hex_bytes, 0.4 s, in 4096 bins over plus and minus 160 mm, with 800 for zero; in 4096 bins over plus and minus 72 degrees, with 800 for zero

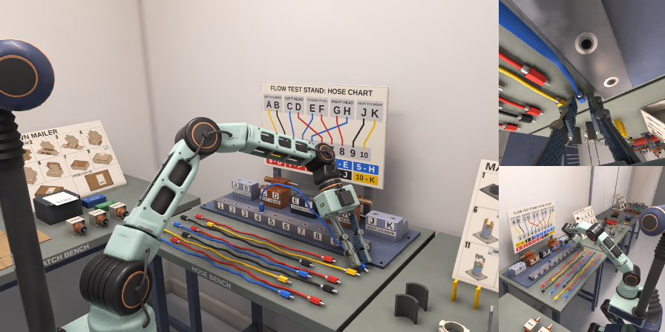R 257 540 961, 29 80 -53, 88 0 48, 22. Base. Camera 572, -1 29 96, 100 4 0

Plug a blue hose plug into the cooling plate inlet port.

80F801813800800800FFF800800800
